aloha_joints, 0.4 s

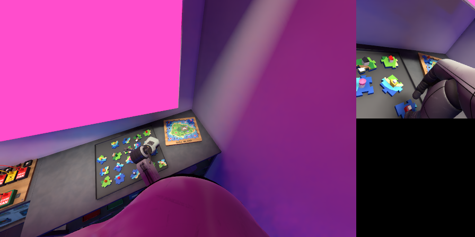R joints -44 -4 116 -28 -83 55, 467 260 74, 7 13 -99, 98 -21 4, 15, tips 19 32 149, 20 81 150, 8 52 89, -14 48 80. Torso joints 712. Base. Head 9 50. Camera 106 12 868, 64 10 -76, 15 -99 0
[-0.766, -0.062, 2.025, -0.484, -1.447, 0.957, 0.13, 0.019, 0.032, 0.149, 0.020, 0.081, 0.150, 0.008, 0.052, 0.089, -0.014, 0.048, 0.080, 0.712, 0.000, 0.000, 0.000, 0.150, 0.868]

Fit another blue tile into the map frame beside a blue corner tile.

[-1.097, -0.105, 2.061, -0.617, -1.632, 1.102, 0.14, 0.019, 0.032, 0.149, 0.020, 0.080, 0.149, 0.008, 0.052, 0.089, -0.014, 0.048, 0.080, 0.712, 0.000, 0.000, 0.000, 0.150, 0.868]
